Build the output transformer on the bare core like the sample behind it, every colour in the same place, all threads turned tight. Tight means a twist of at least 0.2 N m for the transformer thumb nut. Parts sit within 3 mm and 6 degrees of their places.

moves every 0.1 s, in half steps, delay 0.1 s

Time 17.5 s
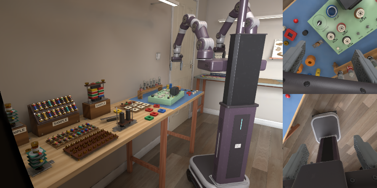C515 R680531676500600500599500516094e701421637 L584554691500600500401500485094e600442651

R502542499e499542503 L502542499e499544503
R501538497e500540500 L501538497e500540500
R503536496e500540500 L501536497e500540500
R503536496e502540499 L501536497e500540500
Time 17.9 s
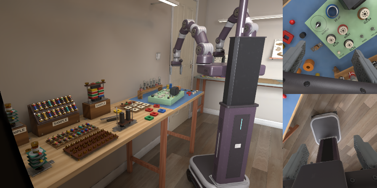C515 R680541677500600500599500516094e700430637 L585565692500600500401500485094e599451651

R501530497e504538494 L501528497e503534496
R499516498e503526492 L501514497e502522495
L502502499
hold
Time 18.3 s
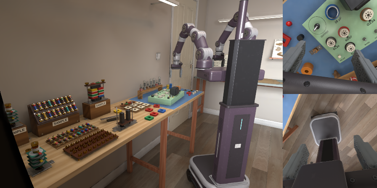C515 R680548677500600500599500516094e701438636 L584571691500600500401500485094e600458650

hold
R502500499
L502500499500500500470
L507502501500508500500
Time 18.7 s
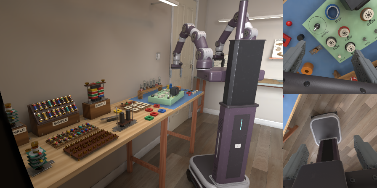C515 R680548677500600500599500516094e701438636 L585571692500600500401500485094e600458651

L514508506500518500500
L523518515500534500500
L534526523501550502500
L543534528500560500500
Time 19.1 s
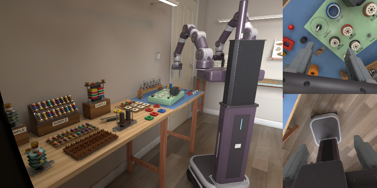C515 R680548677500600500599500516094e701438636 L587573694500600500400500500064e601460653

L549538531500568500500
L550540533502572499500
L550538533502572499500
L550538533502572499500
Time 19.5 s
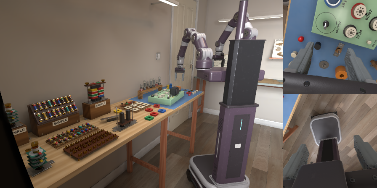C515 R680548677500600500599500516094e701438636 L597582701500600499412500548064e606468660

L550540533502572499500
L550540533502572499500
L550540533502570499500
L551540535502570499500
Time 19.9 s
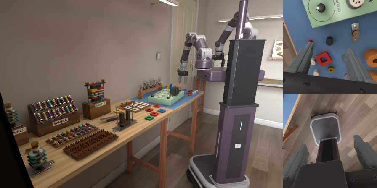C515 R680548677500600500599500516094e701438636 L608591708500600499451500587064e613477667

L549538536502572499500
L548542534502570499500
L550546533502568499500
L544552530502554499500
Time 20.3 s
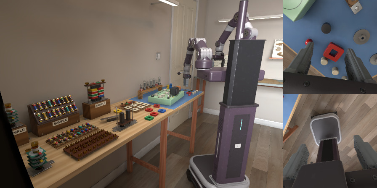C515 R681548677500600500599500516094e701438636 L619600716500600499502501600064e619488672

L534558523502534499500
L523552515502518499500
L511536508
L504518503
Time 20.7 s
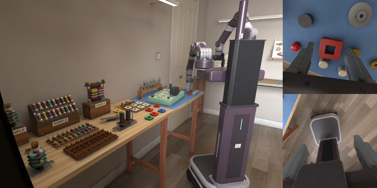C515 R681548677500600500599500516094e701438636 L627612721500600499532501595064e624503675

hold
hold
hold
hold
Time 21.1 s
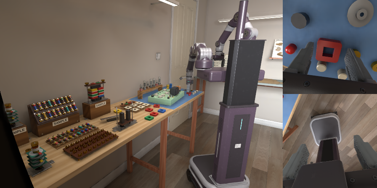C515 R681548677500600500599500516094e701438636 L628615722500600500532500595064e624505675

hold
L501496497
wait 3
L499502498
L498506496501498502500
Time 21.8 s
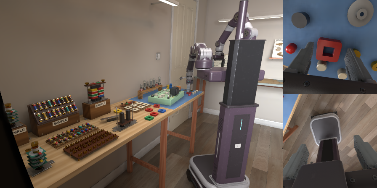C515 R681548677500600500599500516094e701438636 L628615722500600500532500595064e624505675

L498506496
L498506496
L498508496
L499508498
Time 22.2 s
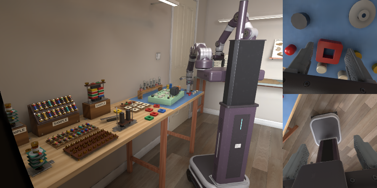C515 R681548677500600500599500516094e701438636 L627616722500600500531500595064e624506675

L500508500
L501508497
L501508497
L499506498
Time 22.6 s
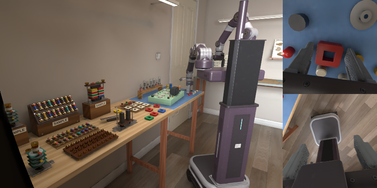C515 R681548677500600500599500516094e701438636 L627619721500600500531500595064e624508676

L499504498
hold
hold
L502498499500500500477
